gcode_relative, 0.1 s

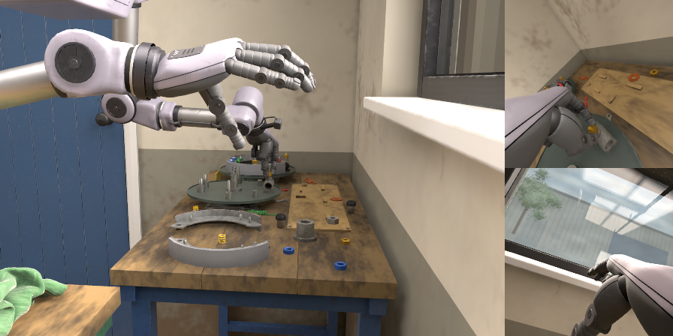R 381 -256 310, 70 26 -67, 71 -17 68, 96, tips 15 -12 123, 26 105 124, 5 106 125, -16 106 122, -40 102 103. L 326 451 91, 0 0 -100, -31 -95 0, 1, tips 14 -35 124, 21 -58 125, 5 -44 71, -11 -40 63, -27 -37 56. Base. Camera 423 -826 346, -11 98 -19, 99 11 0

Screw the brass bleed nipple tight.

T2 G91 G1 X0.4 Y0.3 Z-0.1 A0.0 B0.0 C-6.0 S0.0
T2 M100 (thumb) 1.1 -1.5 -0.5
T2 M100 (little) -0.1 0.0 -1.6
